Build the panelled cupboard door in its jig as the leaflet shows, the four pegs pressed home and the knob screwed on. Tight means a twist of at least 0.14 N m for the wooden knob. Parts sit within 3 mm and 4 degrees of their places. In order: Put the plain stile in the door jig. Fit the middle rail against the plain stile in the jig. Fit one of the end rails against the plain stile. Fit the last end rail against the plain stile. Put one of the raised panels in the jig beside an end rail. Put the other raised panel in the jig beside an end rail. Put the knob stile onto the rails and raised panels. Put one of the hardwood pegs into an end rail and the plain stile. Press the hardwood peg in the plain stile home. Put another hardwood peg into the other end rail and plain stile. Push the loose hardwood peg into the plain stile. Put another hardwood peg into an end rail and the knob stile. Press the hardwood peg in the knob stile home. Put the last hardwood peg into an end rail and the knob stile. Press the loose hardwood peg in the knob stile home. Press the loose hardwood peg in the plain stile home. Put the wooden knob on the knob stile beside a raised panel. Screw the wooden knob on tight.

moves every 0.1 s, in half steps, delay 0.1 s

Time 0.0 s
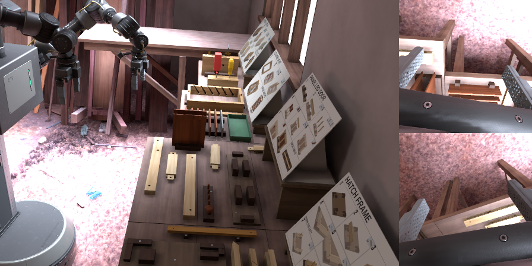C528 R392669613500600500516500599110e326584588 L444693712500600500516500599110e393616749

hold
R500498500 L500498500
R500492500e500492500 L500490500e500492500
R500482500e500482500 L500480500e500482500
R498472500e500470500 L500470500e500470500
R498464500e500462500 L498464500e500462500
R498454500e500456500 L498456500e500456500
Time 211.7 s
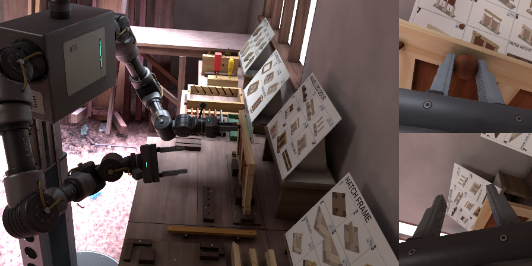C528 R505667516599489514516588456056e412673450 L555694624600495499498489401030e458682676

L518498499
hold
hold
L498500500492502500500
L498500500450500500500
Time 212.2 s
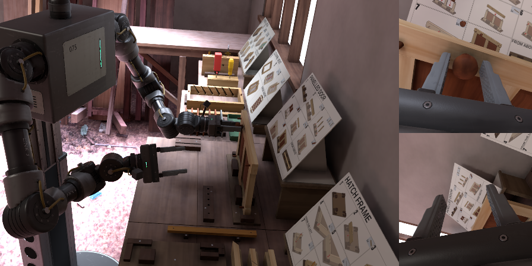C528 R505667516598489514516588456056e412673450 L558694624600500499499489401042e460681677

L500500500404500500500
L500500500376500499500
L500498500372500497500e482512491
L498500500370498499500
L500500500370500499500
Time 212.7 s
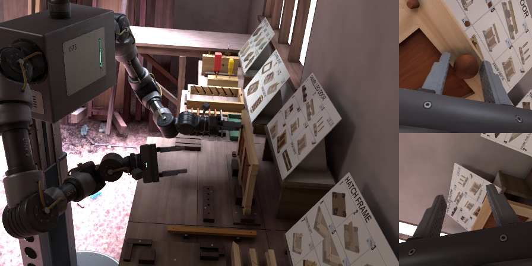C528 R505667516598489514516588456056e412673450 L558694624600499499499424435042e456683675

L500500500372500499500
L498500500372500499500
L498500500372500499500e477512485
L498500500372500499500
L500500500372500499500
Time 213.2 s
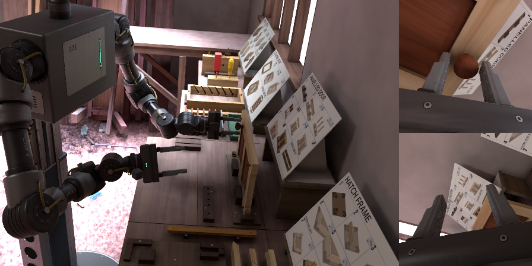C528 R505667516598489514516588456056e412673450 L558694624600500500500408540042e450687672

L500500500372500499500
L500500500372500499500e477512483
L500500500372500499500
L500498500372500499500
L500500502372500497500
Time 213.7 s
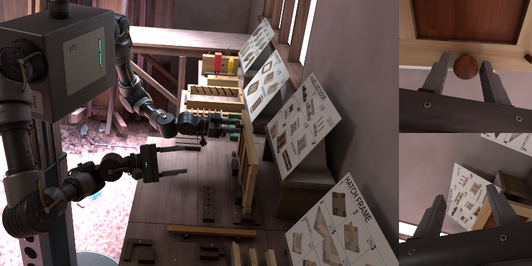C528 R505667516598489514516588456056e412673450 L558694624600500500500494600042e444690667

L498500500372500497500e477512477
L498500500372500499500
L500498500370500499500
L500500500372500499500
L500500500372500497500
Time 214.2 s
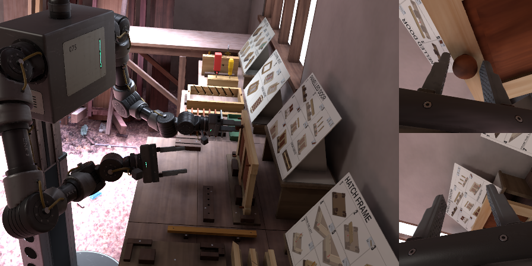C528 R505667516598489514516588456056e412673450 L558694624600500500500587550042e438693660

L500500500372500497500e481510471
L500500500370500497500
L500500500372500499484
L498500500372500499500
L498500500388500499500e485506471
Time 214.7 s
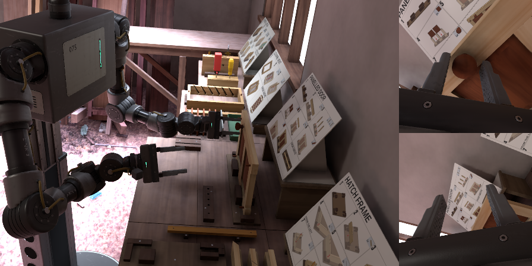C528 R505667516598489514516588456056e412673450 L558694624600500500500583444042e432696652

L500500500468500499500
L502500500560500500500
L502500500616500501500
L502500500630500501500
L500500500630500503500e524488541
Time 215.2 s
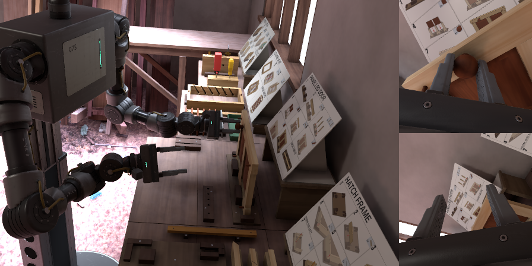C528 R505667516598489514516588456056e412673450 L558694624600500500500580440030e432696651

L500500500628500503500
L500500500628500503500
L502502500630500501500
L500502500630500501500e525486535
L500502500628500503500
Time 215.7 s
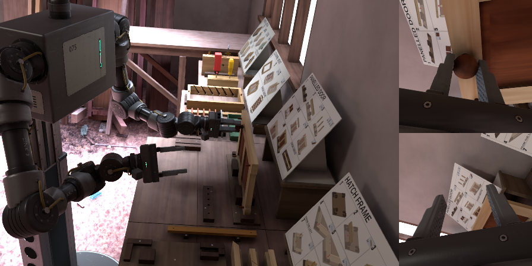C528 R505667516598489514516588456056e412673450 L558694624600500500500589546030e437694659

L500500500630500503500
L502500500630500503500
L502500500628500503500
L500502498628500503500e529484527
L500502498630502503500
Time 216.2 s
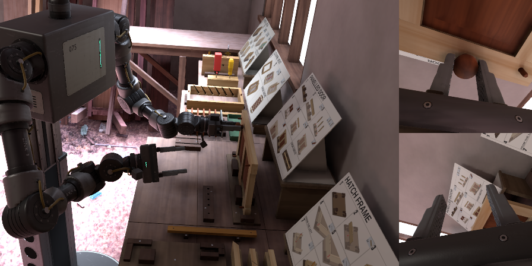C528 R505667516598489514516588456056e412673450 L558694624600500501499499600030e444690666

L500502500630502503500
L502502500630502503500
L500502500630500503500
L500502500628500503500
L500502500630500503500
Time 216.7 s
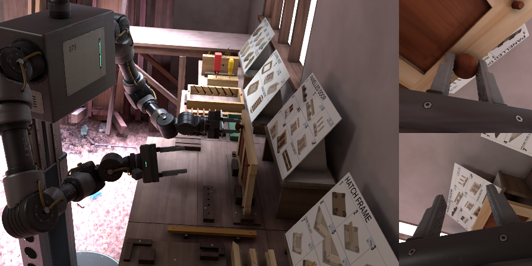C528 R505667516598489514516588456056e412673450 L558694624600499500499410544030e450687671

L500502500628500503500e529486517
L500502498630500503500
L502502500630500503500
L502502500630500503500
L500502500628500503500
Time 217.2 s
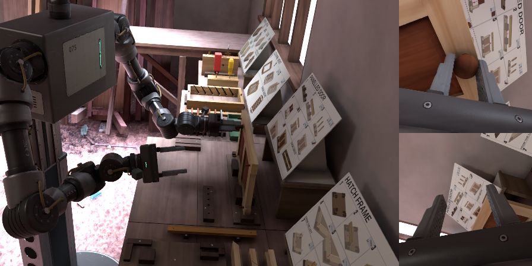C528 R505667516598489514516588456056e412673450 L558694624600499500499421439030e456684675

L500502498620500503500
L500502500580500501500
L500502500534500501500
hold
hold
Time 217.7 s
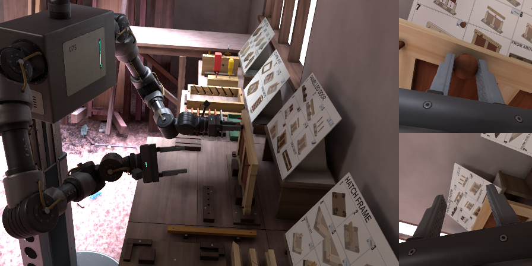C528 R505667516598489514516588456056e412673450 L558694624600499500500489401030e460682676

L500500500450500500512e498500498
L500500500402500500500
L500500500374500499500
L500500500372500499500
L500498498372500499500
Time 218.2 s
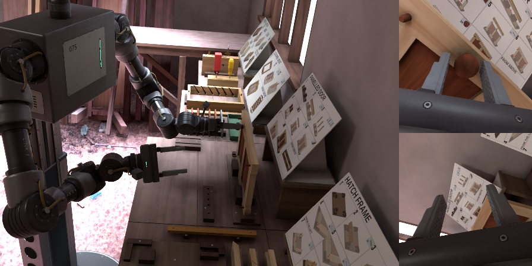C528 R505667516598489514516588456056e412673450 L558694624600500500500440420042e458683675

L500500498370500499500
L500500500368500497500e480512489
L500500500372500497500
L500498502370500497500
L500500500372500499500
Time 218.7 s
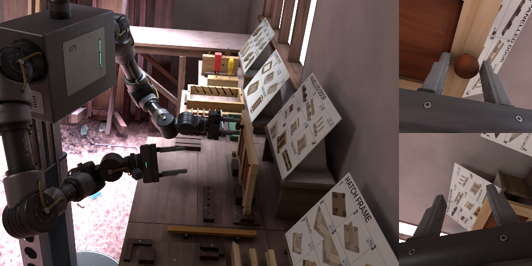C528 R505667516598489514516588456056e412673450 L558694624600500500500402519042e452686672

L498500500372500499500
L498500498372500499500e477512485
L500500500372500499500
L500500502370500497500
L500500500372500497500
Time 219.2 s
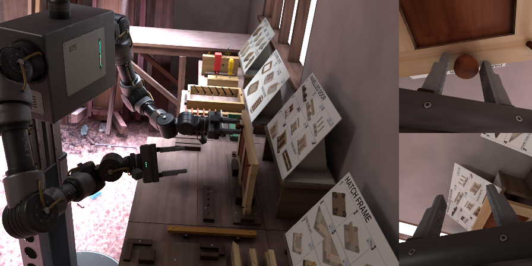C528 R505667516598489514516588456056e412673450 L558694624600500500500473596042e446689668

L498500500372500499500
L500498500370500499500e477510479
L500498500372500497500
L500500500372500497500
L500502500370500497500
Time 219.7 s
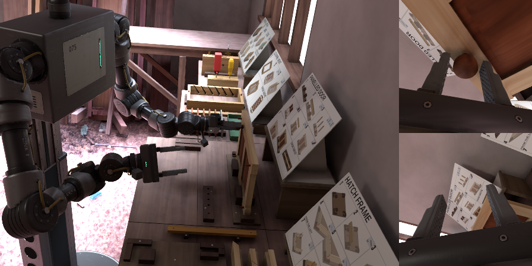C528 R505667516598489514516588456056e412673450 L558694624600500500500574567042e439693662

L500500500372500497500e479510473
L500500500370500497500
L500500500372500499500
L498500500370500499484
L498500500372500499500e481508467
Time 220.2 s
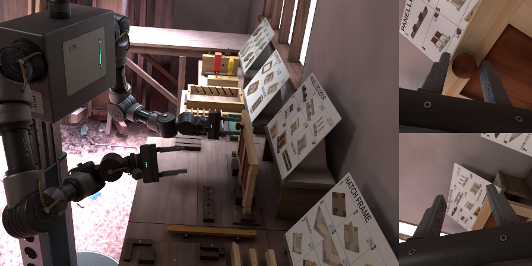C528 R505667516598489514516588456056e412673450 L558694624600500500500596474042e433695653

L498500500386500499500
L500498500470500499500
L502500500562500499500
L502500502618500499500
L502500500628500501496e522490543
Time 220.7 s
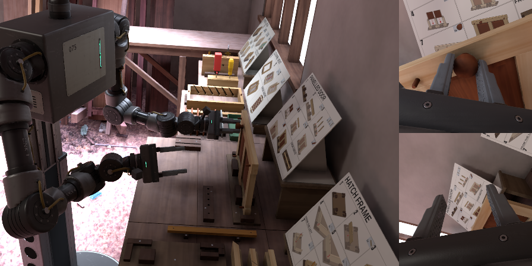C528 R505667516598489514516588456056e412673450 L558694624600500500500565424030e431696649

L500500500628500503500
L500500500628500503500
L500500498630500503500
L502502498630500503500e525488535
L502502498628500503500
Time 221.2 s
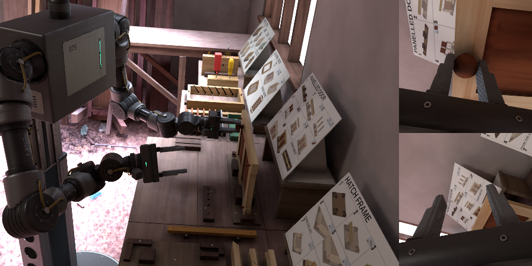C528 R505667516598489514516588456056e412673450 L558694624600500500500597524030e436694658

L500502500630502503500
L500502500630502503500
L502502500630500503500
L502502500630500503500e529486525
L502502500628500503500
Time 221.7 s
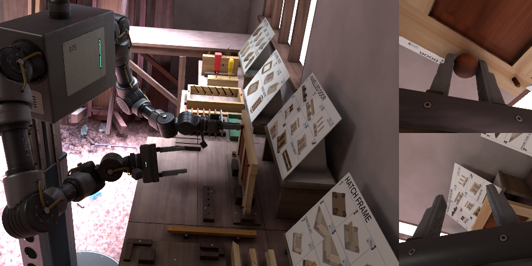C528 R505667516598489514516588456056e412673450 L558694624600500500500521598030e442691665

L500502500628500503500
L500502500630500503500
L502502500630502503500e529482523
L502502500628502503500
L502502500630500503500
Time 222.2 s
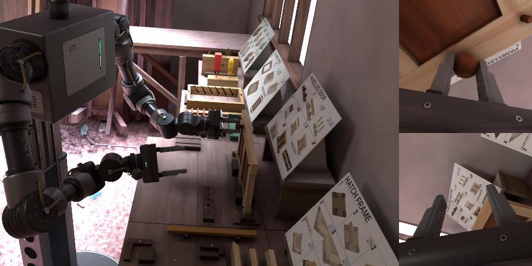C528 R505667516598489514516588456056e412673450 L558694624600500500499422563030e449688670

L500502500630500503500
L500502500630500503500e529484515
L500502500628500503500
L500502500630500503500
L500502500630500503500
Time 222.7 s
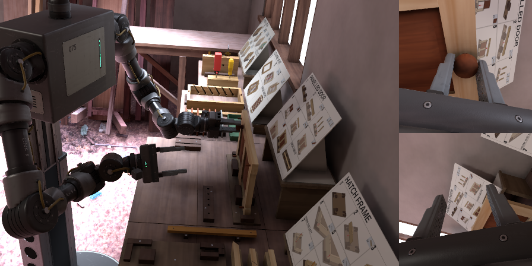C528 R505667516598489514516588456056e412673450 L558694624600500500500409458030e455684674

L500502500630500503500
L500500500622500501500
L502500500580500501500
L502500500534500501500
hold
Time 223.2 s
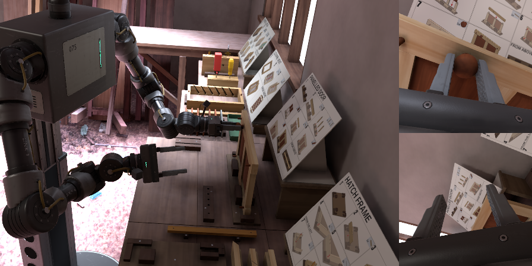C528 R505667516598489514516588456056e412673450 L558694624600500500500486401030e460681676

hold
hold
L500500500450500500512e498502498
L500500500400500500500
L500500500374500499500
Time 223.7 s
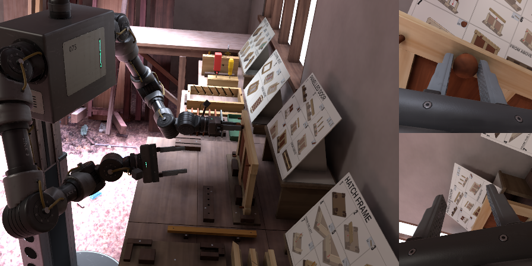C528 R505667516598489514516588456056e412673450 L558694624600500500500469405041e460681676

L498500500372500497500
L498500500372500497500
L500500500370500499500e480512489
L500498500368500499500
L500500500370500499500
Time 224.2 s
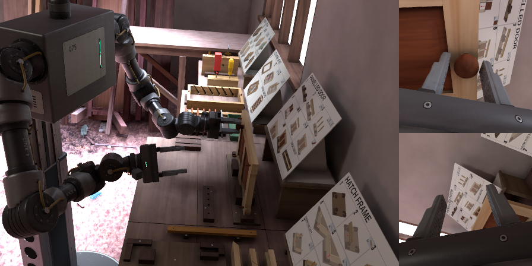C528 R505667516598489514516588456056e412673450 L558694624600500500500401486042e454685674

L500500500372500499500
L500500500372500499500e479512485
L498500500372500499500
L500500500372500497500
L500500500372500497500e477514481
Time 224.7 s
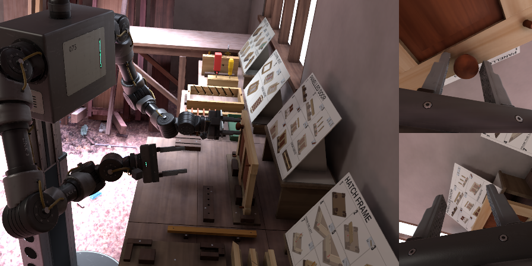C528 R505667516598489514516588456056e412673450 L558694624600500500500443582042e448688670

L500500500372500499500
L500500500372500499500
L498500500370500499500
L498500500370500499500e475512477
L500498500372500497500
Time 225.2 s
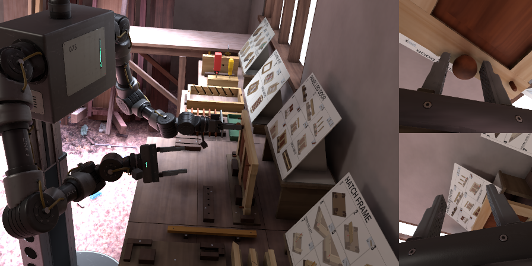C528 R505667516598489514516588456056e412673450 L558694624600500500500548588042e442692664

L500498500370500497500
L500502500370500499500
L500500500372500499500e479510473
L500500500370500497500
L500498500370500497500
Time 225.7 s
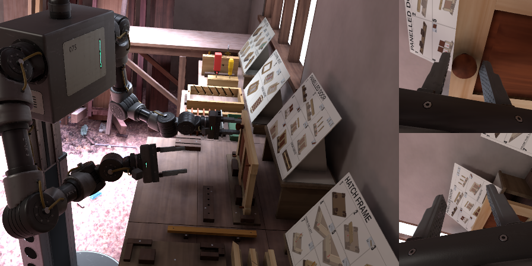C528 R505667516598489514516588456056e412673450 L558694624600500500500600496042e436694657

L500500500370500499484e479508465
L498500500372500499500
L498500500388500499500
L500500500470500499500
L502500500560500500500e513496521
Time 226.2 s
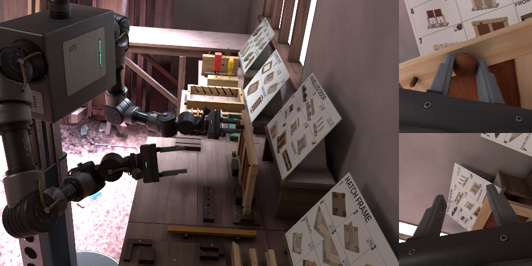C528 R505667516598489514516588456056e412673450 L558694624600500500500549413030e431697648

L502500500616500501500
L502500500628500501495
L500500500630500501500e524490539
L500500500628500501500
L500500500630500503500
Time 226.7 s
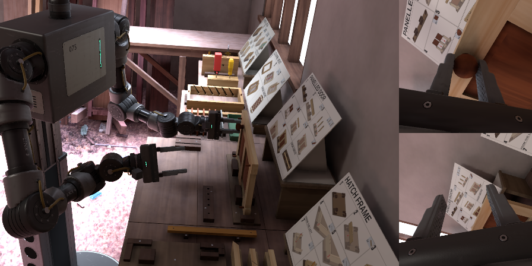C528 R505667516598489514516588456056e412673450 L558694624600500500500600491030e434695655

L502500500628500503500
L500502500630500503500e527486533
L500502500632500501500
L500502500628500503500
L502502500628500503500
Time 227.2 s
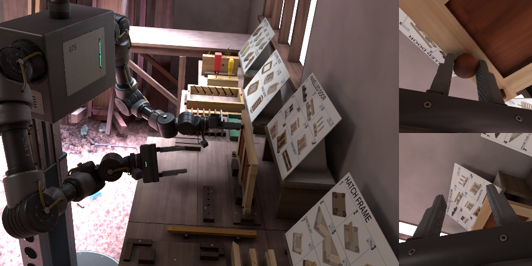C528 R505667516598489514516588456056e412673450 L558694624600499500500552585030e441692663

L502502500630500503500
L502502500628500503500e529484525
L500502500628500503500
L500502500628502503500
L500502500628502503500
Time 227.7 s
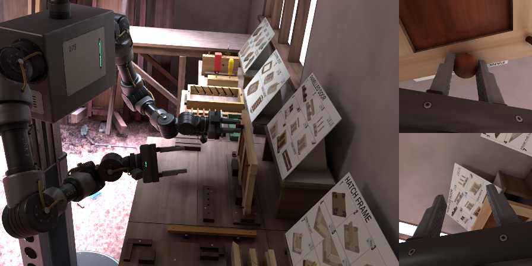C528 R505667516598489514516588456056e412673450 L558694624600500501499447585030e447689669

L502502500628500503500
L502502500628500503500e529486517
L500502500630500503500
L500502500630500503500
L500502500628500503500
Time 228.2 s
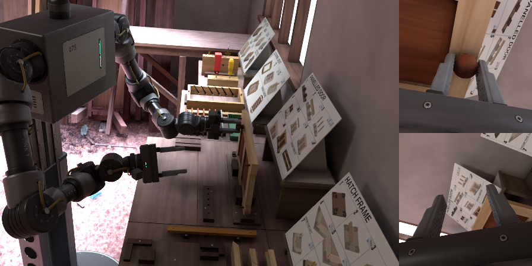C528 R505667516598489514516588456056e412673450 L558694624600499500499401490030e453685673

L500502500628500503500
L500502500628500503500e526484511
L500502500628500503500
L500502500622500503500
L500502500582500503500
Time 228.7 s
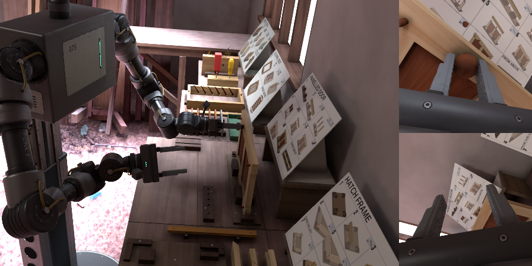C528 R505667516598489514516588456056e412673450 L558694624600500500499464407030e459682676

L500500500534500501500
hold
hold
L500500500452498500512
L500500500406498500500
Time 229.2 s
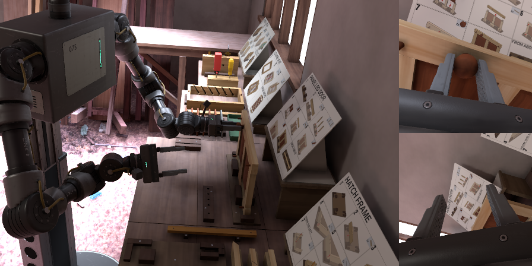C528 R505667516598489514516588456056e412673450 L558694624600500499499487401030e461681677

L500500500380500499500e484512491
L500500500378500497500
L500500500376500499500
L500500498376500499500
L500498500376500499500e480510491
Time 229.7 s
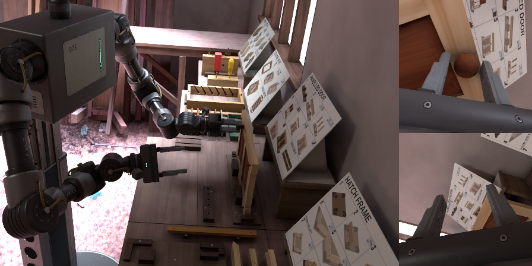C528 R505667516598489514516588456056e412673450 L559694624600500500500409459042e456684674

L498500500376500499500
L498500500378500499500
L500500500376500499500
L500498500376500497500e479512485
L500500502376500499500
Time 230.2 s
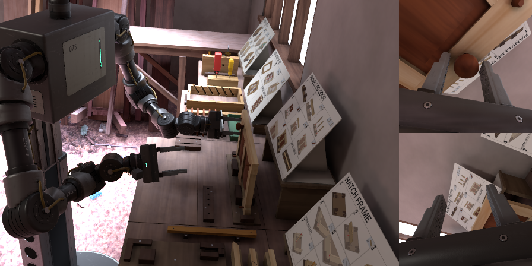C528 R505667516598489514516588456056e412673450 L558694624600500500500414551042e450687671

L500500500378500499500
L500500500378500499500
L498500500378500499500
L498500500376500499500e477512481
L500500500376500499500
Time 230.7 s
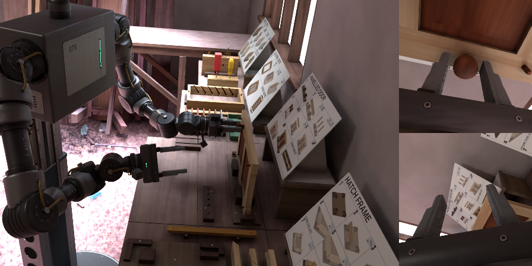C528 R505667516598489514516588456056e412673450 L558694624600500500500512599042e444690667

L500500500378500499500
L500500500378500497500
L500500500378500497500e479510475
L500500500376500499500
L500498502378500499481
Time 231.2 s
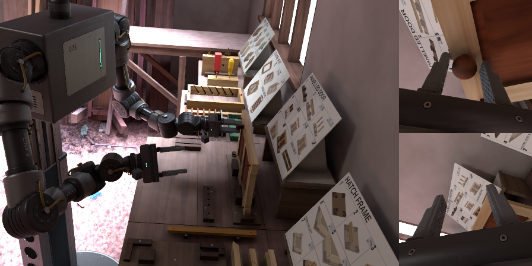C528 R505667516598489514516588456056e412673450 L559694624600500500500593538042e438693660

L498500500378500499500
L498500500392500498500e483508473
L500500500472500499500
L502502500558500502500
L502500500610500502500
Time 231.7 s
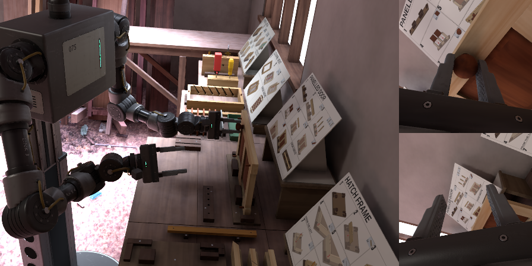C528 R505667516598489514516588456056e412673450 L558694624600500500500596473030e434695655

L502500500622500501492e523488535
L500500500622500501500
L500500500624500503500
L500500500624500503500
L502500500624500503500e527486531
